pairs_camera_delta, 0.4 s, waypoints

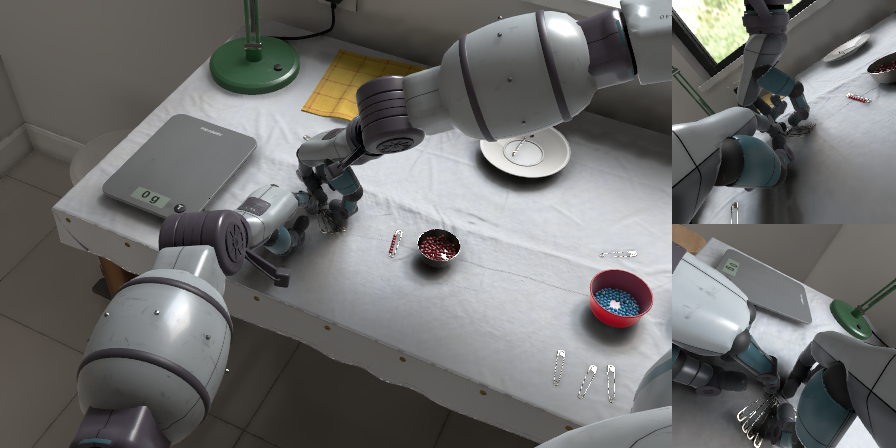R -9 -28 1229, 6 72 69, -65 -49 57, 1, tips 24 41 132, 27 71 134, 9 54 83. L -81 36 1181, 10 47 88, -33 85 -42, 0, tips 44 -95 117, 40 -136 149, 8 -50 80. Camera 877, 1 -68 -73

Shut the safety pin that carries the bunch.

R: position x=+1 y=+2 z=+2 rotation rx=-0.2 ry=+0.1 rz=-0.1 grip=-1 thumb thumb_x=+1 thumb_y=+5 thumb_z=-1 index index_x=+1 index_y=-5 index_z=-1 middle middle_x=+0 middle_y=+1 middle_z=-4 | L: position x=-1 y=+8 z=+6 rotation rx=-2.0 ry=-0.7 rz=+1.0 thumb thumb_x=+0 thumb_y=+0 thumb_z=+0 index index_x=-1 index_y=+14 index_z=+4 middle middle_x=+0 middle_y=+0 middle_z=+0
